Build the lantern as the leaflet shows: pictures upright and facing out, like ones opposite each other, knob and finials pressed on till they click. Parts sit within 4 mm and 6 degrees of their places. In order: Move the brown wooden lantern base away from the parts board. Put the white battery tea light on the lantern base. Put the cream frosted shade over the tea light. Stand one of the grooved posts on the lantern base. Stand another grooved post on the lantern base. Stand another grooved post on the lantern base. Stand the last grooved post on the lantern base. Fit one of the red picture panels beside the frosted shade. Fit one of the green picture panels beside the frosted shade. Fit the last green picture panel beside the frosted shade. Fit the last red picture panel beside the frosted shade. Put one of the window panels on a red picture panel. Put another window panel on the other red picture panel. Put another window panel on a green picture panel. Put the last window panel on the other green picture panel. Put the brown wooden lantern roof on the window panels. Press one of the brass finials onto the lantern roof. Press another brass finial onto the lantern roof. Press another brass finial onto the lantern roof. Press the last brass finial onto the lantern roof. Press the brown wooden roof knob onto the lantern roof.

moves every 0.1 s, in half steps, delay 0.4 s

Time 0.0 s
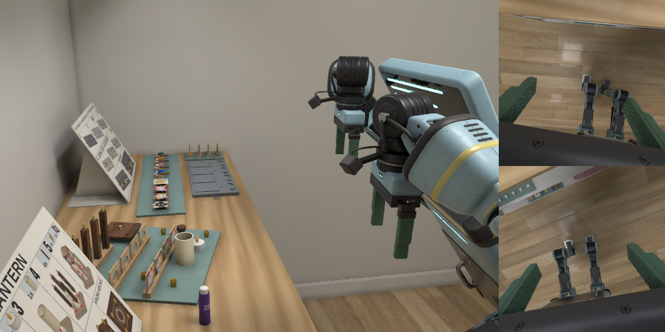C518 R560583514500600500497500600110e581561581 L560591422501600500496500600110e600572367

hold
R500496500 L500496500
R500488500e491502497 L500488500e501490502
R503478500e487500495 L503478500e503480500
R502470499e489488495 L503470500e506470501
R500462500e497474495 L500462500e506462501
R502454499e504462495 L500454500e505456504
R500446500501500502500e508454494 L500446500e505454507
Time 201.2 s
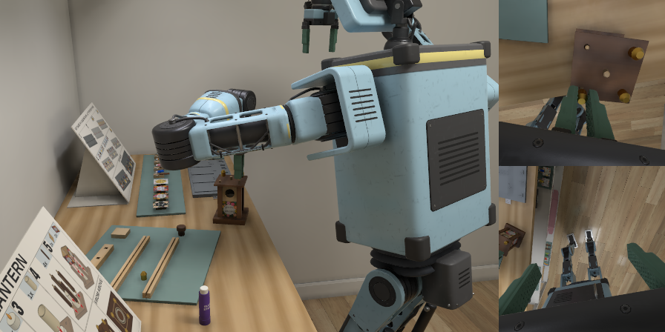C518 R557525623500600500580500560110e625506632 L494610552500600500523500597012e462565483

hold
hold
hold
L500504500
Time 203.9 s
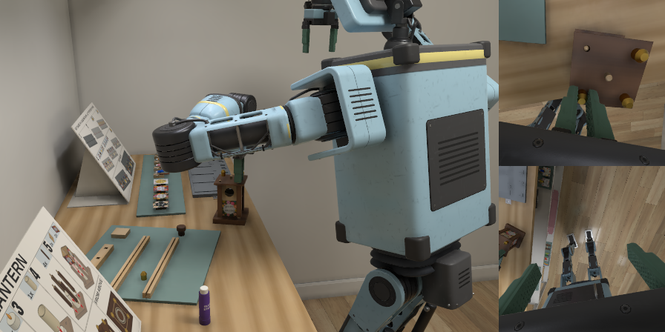C518 R558525623500600500580500560110e625506632 L494613552499600500523500597012e462566482

hold
hold
L500504500500500500512
hold
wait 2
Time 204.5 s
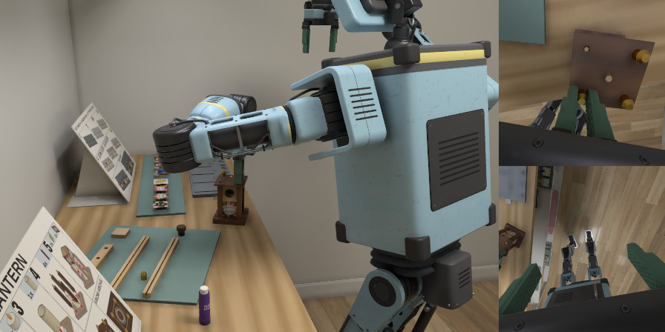C518 R558525623500600500580500560110e625506632 L494614552499600500523500597012e462567482

hold
hold
L500496500
L500474500
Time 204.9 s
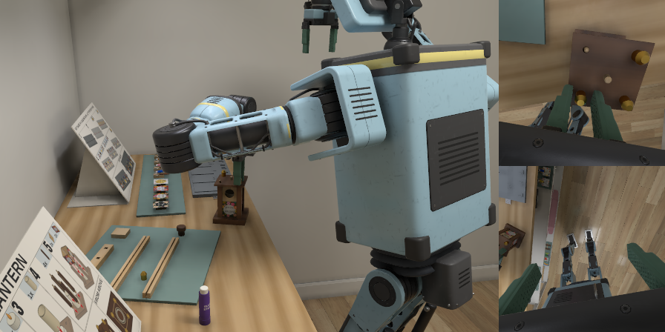C518 R557525623500600500580500560110e625506632 L494614552499600500523500597024e462567482

L497454495
L483458473
L466478448499498498500
L455502429499496498500
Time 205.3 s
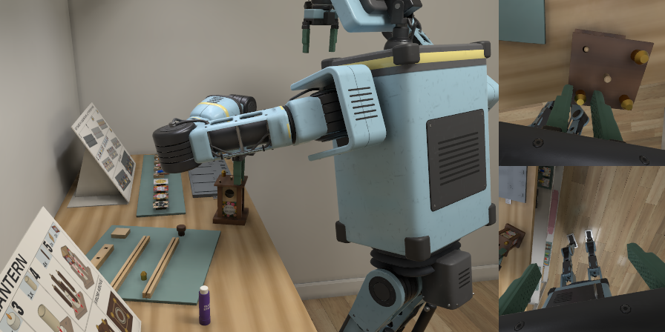C518 R558525623500600500580500560110e625506632 L494613552500600500523500597024e462567482

L448520419500496500500
L446528419500496500500
L446530419500496500500
L447532420500496500500
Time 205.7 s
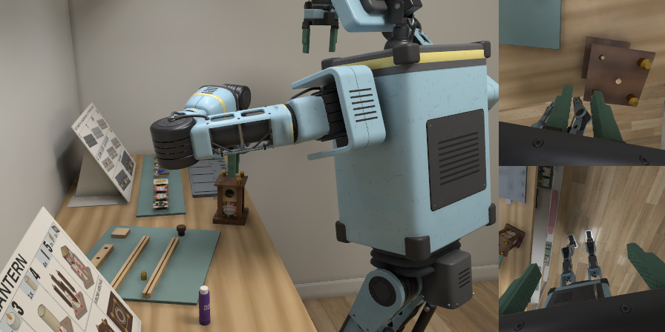C518 R558525623500600500580500560110e625506632 L488607542500600500522500598024e463561470

L446532419500496500500
L447532417500494500500
L446530419500494500500e546460436
L446530419500496500500
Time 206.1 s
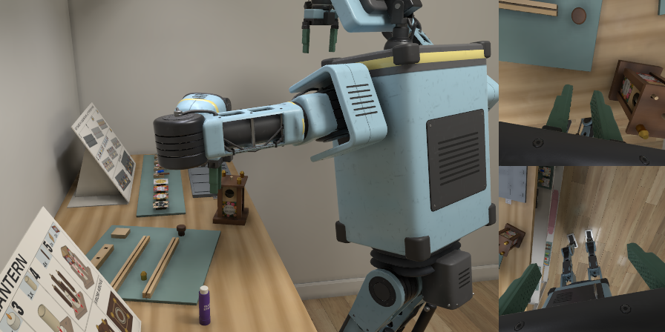C518 R558525623500600500580500560110e625506632 L476613524500600500519500598024e471552447

L446530419500494500500
L447532417500494500500
L446532419500496500500
L447530420500496500500
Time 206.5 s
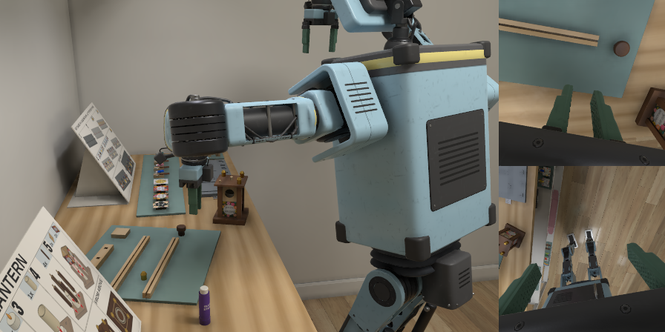C518 R558525623500600500580500560110e625506632 L466619508500600500516500599024e479545436

L447532420500496500500
L448532422498496501500e512496489
L451532427498496501500e507504493
L465532446
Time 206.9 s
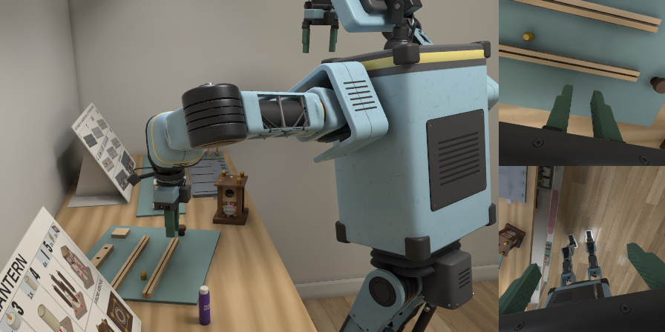C518 R558525623500600500580500560110e625506632 L452627488501600500512500599024e487538428

L480530468
L491518487
hold
hold
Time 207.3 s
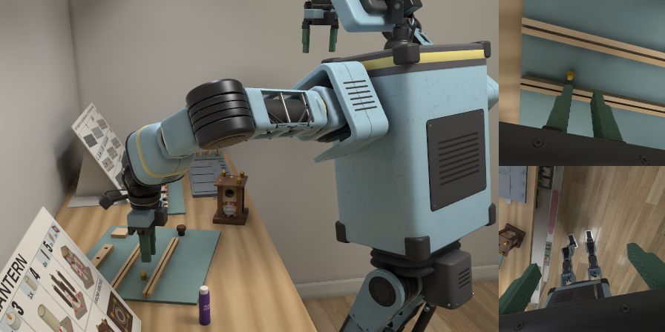C518 R558525623500600500580500560110e625506632 L443633474500600500509500600024e489537427

hold
L501508502
L501516502
L500524500
L500528500
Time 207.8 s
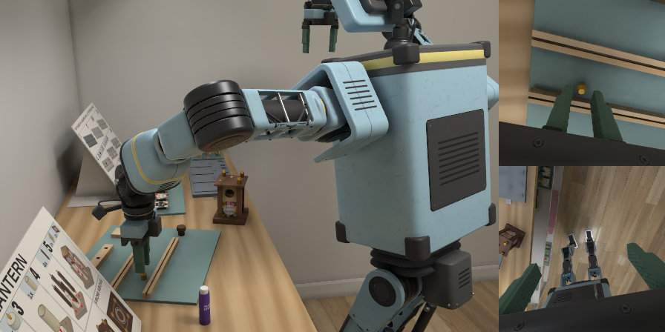C518 R558525623500600500580500560110e625506632 L441636471500600500509500600024e488538427

L500522500
L500510500
hold
hold
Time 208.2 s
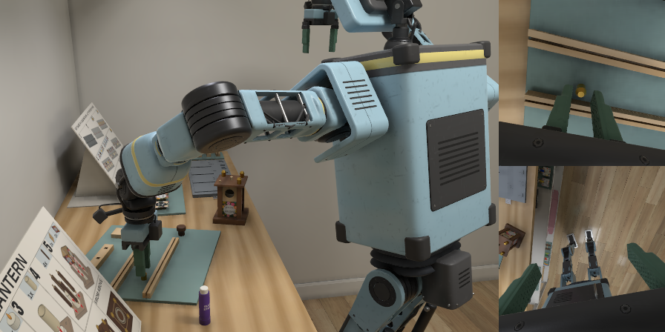C518 R558525623500600500580500560110e625506632 L441640471500600500509500600024e487539428

L500502500500500500476
hold
hold
hold
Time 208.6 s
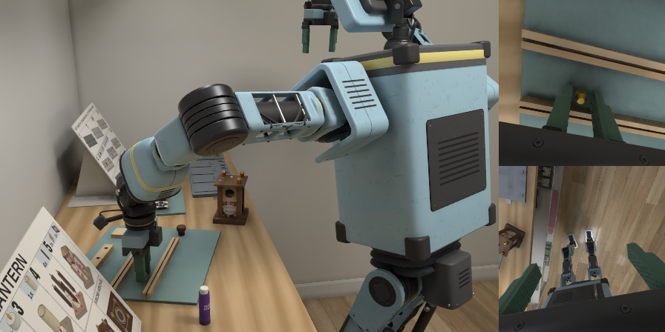C518 R558525623500600500580500560110e625506632 L441642471500600500509500600024e486540429

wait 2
L500484500
L503466505
L515454531
L528454558
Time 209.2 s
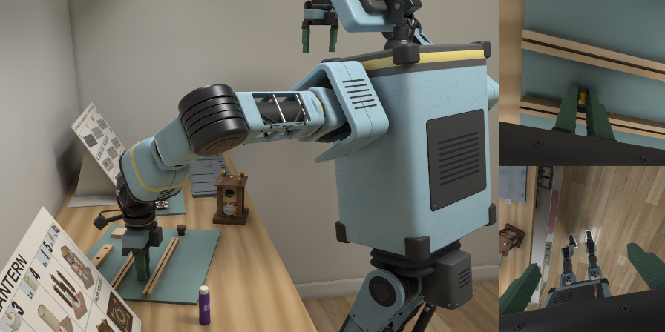C518 R558525623500600500580500560110e625506632 L441643471500600500509500600012e486540429

L538456579
L542460592
L544462594
L544462594500502500500
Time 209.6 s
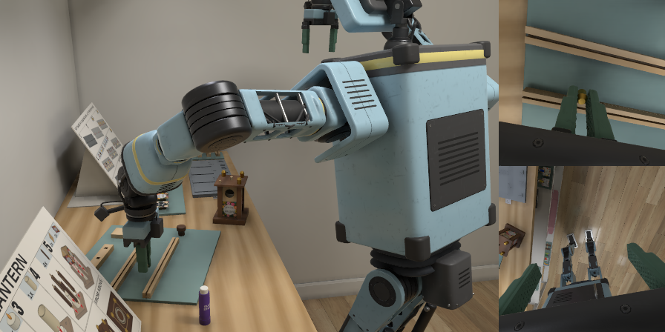C518 R558525623500600500580500560110e625506632 L443636474500600500509500600012e487538428

L545462593
L545462593
L544462594502502499500
L544462594
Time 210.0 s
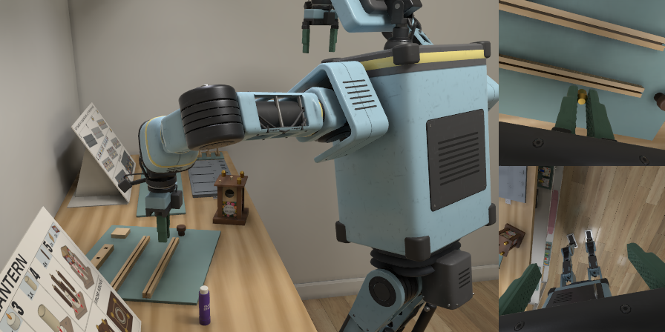C518 R557525623500600500580500560110e625506632 L453626495500600499509501600012e482541432

L545462596
L545464593
L545462593500502500500e459536592
L545462596e463530604
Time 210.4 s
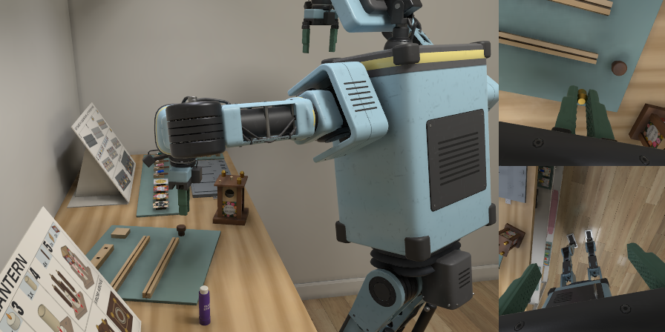C518 R558525623500600500580500560110e625506632 L463618516500600500511500599012e474550443

L544464594e470524607
L541472586e479520603
L529494563e488516574
L517514535
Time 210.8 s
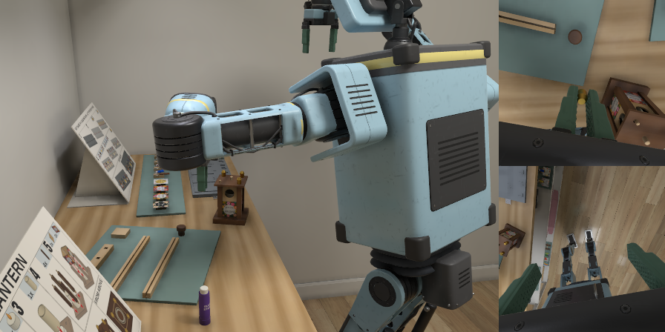C518 R557525623500600500580500560110e625506632 L471611534500600500511500599012e467557457

L506516513
hold
L500502500500502500500
L500500500
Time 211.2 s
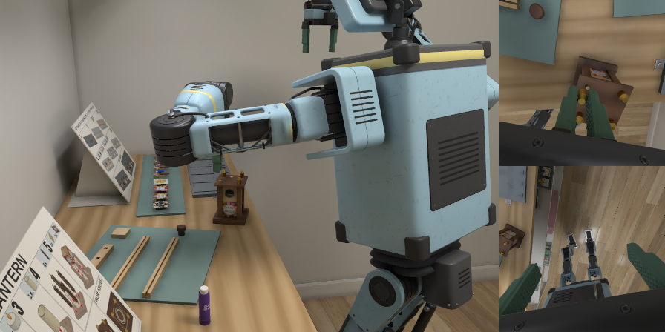C518 R558525623500600500580500560110e625506632 L480605552500600500511500599012e462561477

hold
L500500500
L499508498
L499516498
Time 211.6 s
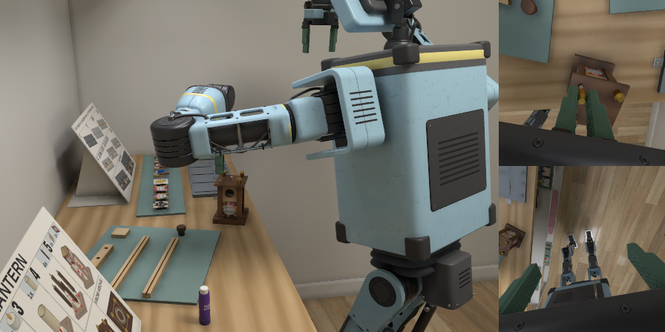C518 R558525623500600500580500560110e625506632 L480607554500600500512500599012e462562479

L499518498
L500516500
L500512500
L500510500
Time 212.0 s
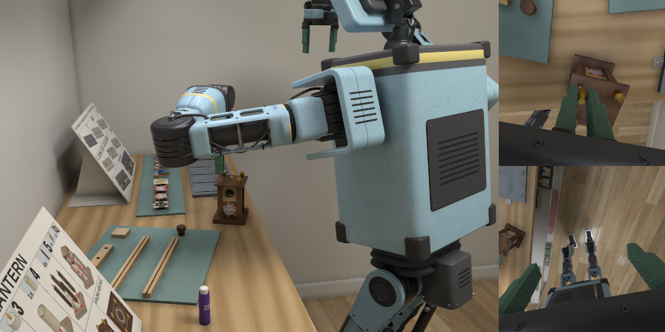C518 R558525623500600500580500560110e625506632 L480608554500600500512500599012e462562479

L500508500
L500508500
L500506500
hold
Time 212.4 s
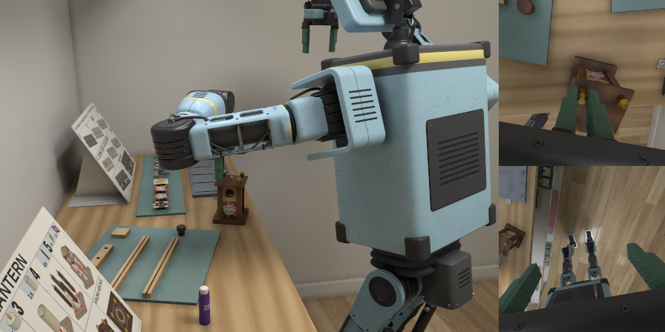C518 R558525623500600500580500560110e625506632 L480611553500600500512500599012e462564479

hold
L500504500
L500508500
L500510500
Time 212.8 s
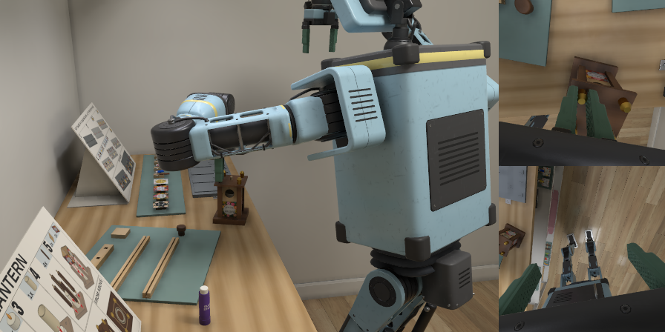C518 R558525623500600500580500560110e625506632 L480613553500600500512500599012e462564478

L500512500
L500516500
L500520500
hold
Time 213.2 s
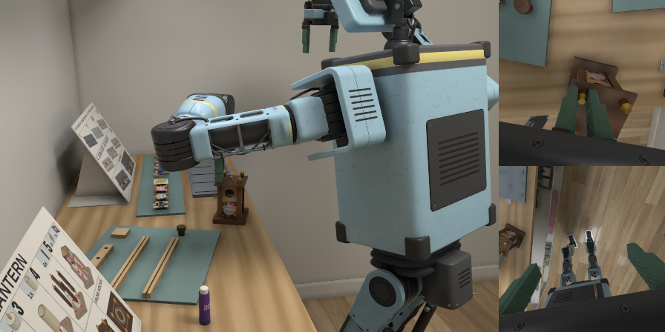C518 R558525623500600500580500560110e625506632 L480614553500600500512500599012e462564478

hold
L499512498
L499506498
L500502500
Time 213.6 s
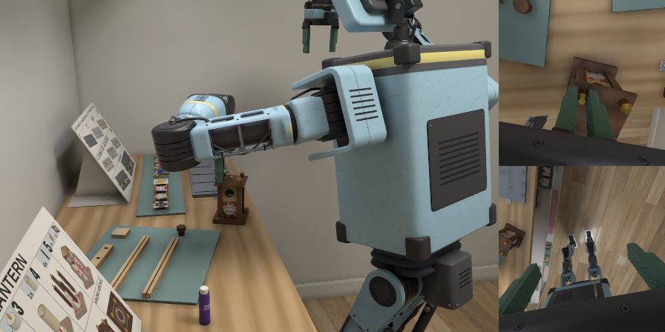C518 R558525623500600500580500560110e625506632 L480614554500600501512499599012e462565478

L500498500
L500494500
L500492500
hold
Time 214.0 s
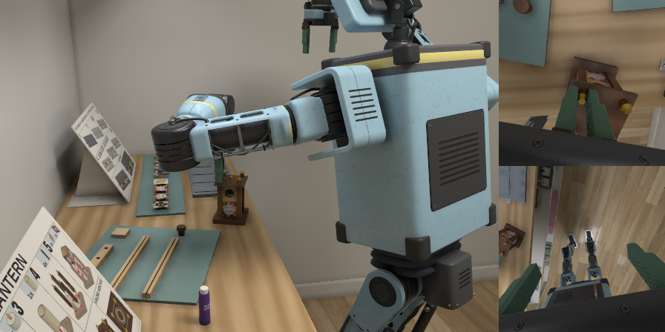C518 R558525623500600500580500560110e625506632 L480614553500600500512500599012e462565478

hold
L500498500
hold
hold
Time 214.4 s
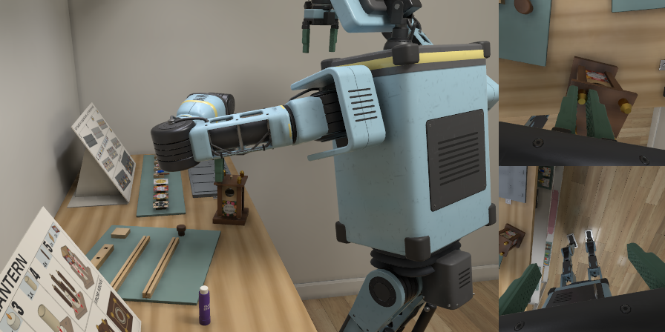C518 R558525623500600500580500560110e625506632 L480613553500600500512500599012e462565479

L500502500
L500506500
L500508500
L500506500
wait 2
L500502500498500501512
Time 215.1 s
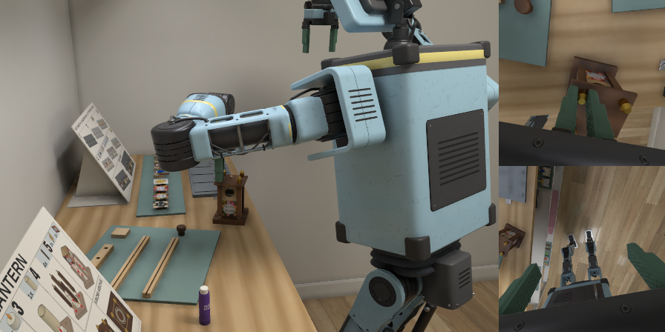C518 R558525623500600500580500560110e625506632 L480613553500600500512500599012e462565479

hold
hold
hold
hold
hold
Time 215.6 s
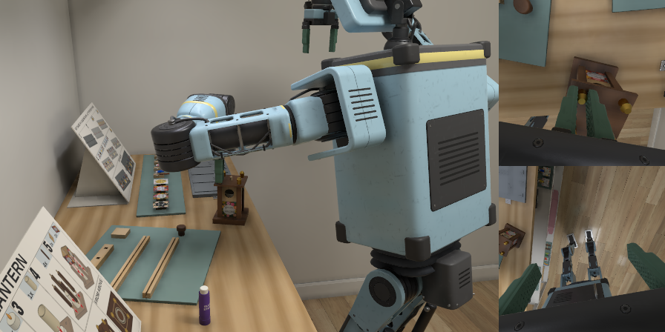C518 R558525623500600500580500560110e625506632 L480614553500600500512500599015e462565479

L500476500
L497452495500500500513
L480458478
L462486456
L447522442
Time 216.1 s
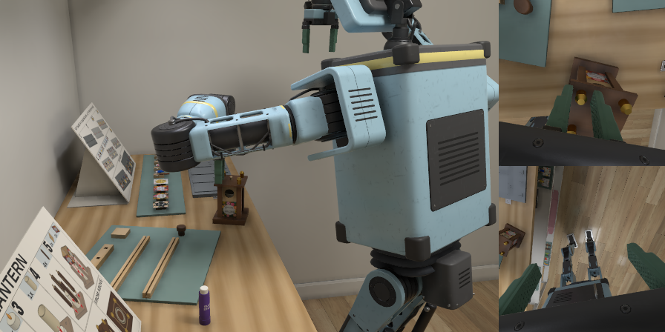C518 R558525623500600500580500560110e625506632 L480614553500600499512501599024e462565479

L439550437
L438566436502498499500
L442568438
L446570443500500500500
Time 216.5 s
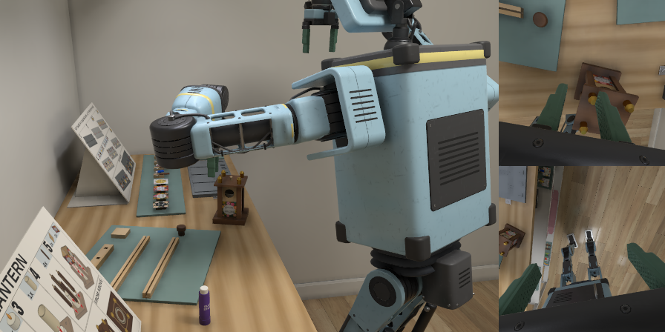C518 R558525623500600500580500560110e625506632 L475607547499600500512500599037e462561473

L450572449
L466566465
L482552481
L493528493
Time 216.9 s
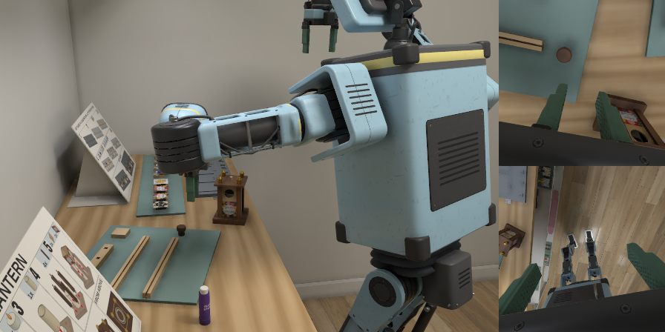C518 R558525623500600500580500560110e625506632 L461622533500600500511500599037e467559458

hold
hold
hold
L503508500
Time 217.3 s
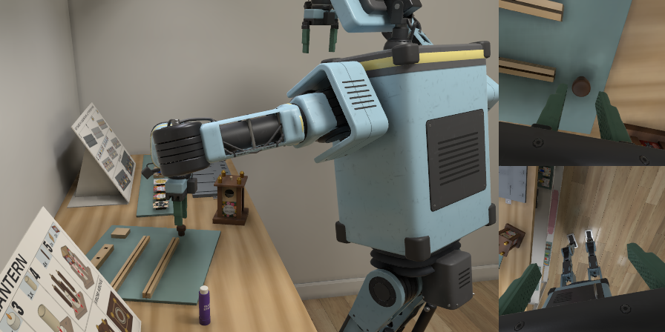C518 R557525623500600500580500560110e625506632 L455635526500600500512500599037e469559453

L503516500
L501522502
L500526500
L500520500
L500510500
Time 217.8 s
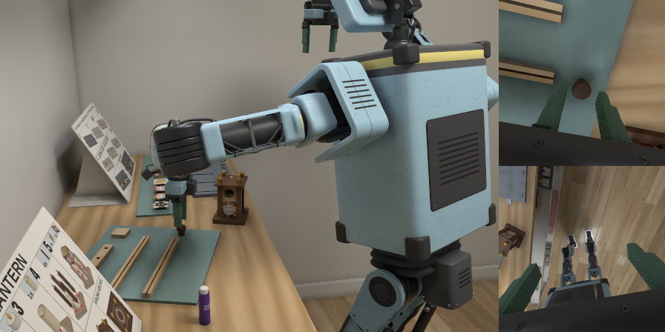C518 R558525623500600500580500560110e625506632 L455636526500600500512500599037e469560453

hold
hold
L500500500500500500463
hold
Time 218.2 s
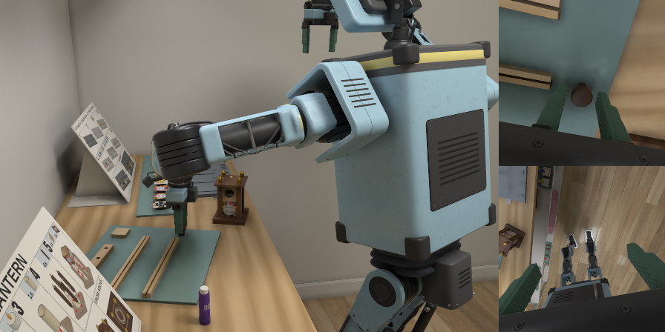C518 R557525623500600500580500560110e625506632 L455640527500600500512500599037e468561454

hold
hold
hold
hold
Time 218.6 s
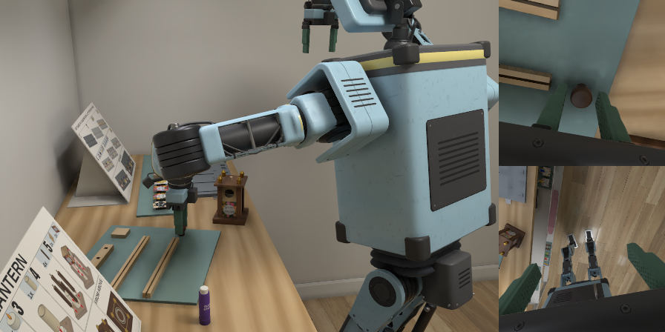C518 R558525623500600500580500560110e625506632 L455640527500600500512500599035e468561454

L500482500
L500462500
L506440505
L518428515
L529422528e494486512
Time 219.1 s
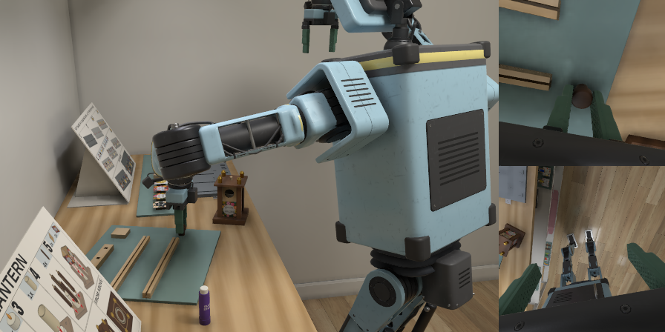C518 R558525623500600500580500560110e625506632 L455640527500600500512500599023e468561454

L542424539
L549430549500502500500
L554438553
L556440556500502500500
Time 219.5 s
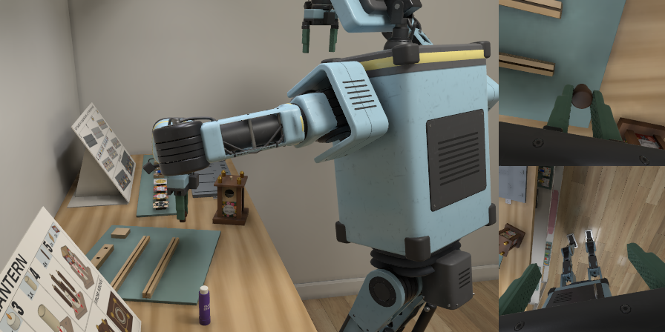C518 R558525623500600500580500560110e625506632 L457628528500600500512500599023e468559453

L560446558500502500500
L561450560500502500500
L561454560500502500500e485502584
L562468561501502502500e490500587
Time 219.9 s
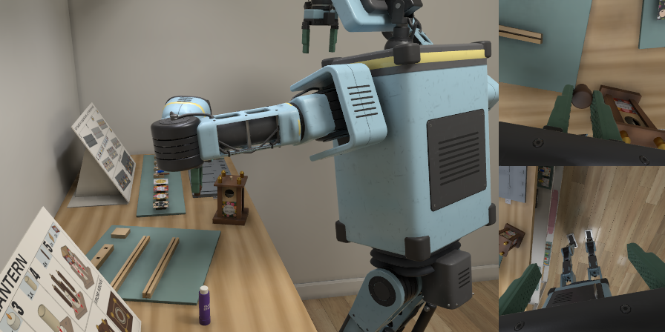C518 R557525623500600500580500560110e625506632 L469611540500600500512500599023e464559464

L557488558
L535514536500502500500
L515532514
L501526502
